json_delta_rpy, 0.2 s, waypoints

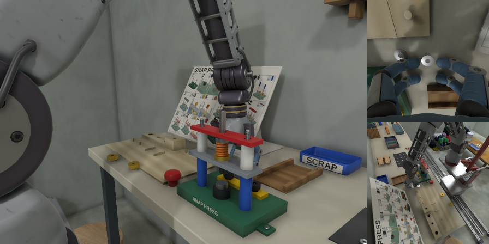R 808 112 820, 0 -10 -99, 100 -1 0, 28, tips 19 -21 130, 18 23 131, -18 23 131, -18 -23 131. Camera 325 -316 1104, 57 79 -22, 81 -59 -2

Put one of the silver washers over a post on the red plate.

{"arm": {"position": {"x": 0.1, "y": 0.0, "z": -0.3}, "grip": 0.16, "thumb": {"thumb_x": 0.0, "thumb_y": 3.5, "thumb_z": -0.1}, "index": {"index_x": 0.0, "index_y": -5.0, "index_z": 0.0}, "middle": {"middle_x": 0.0, "middle_y": -5.0, "middle_z": 0.0}, "ring": {"ring_x": 0.0, "ring_y": 5.0, "ring_z": 0.0}}}
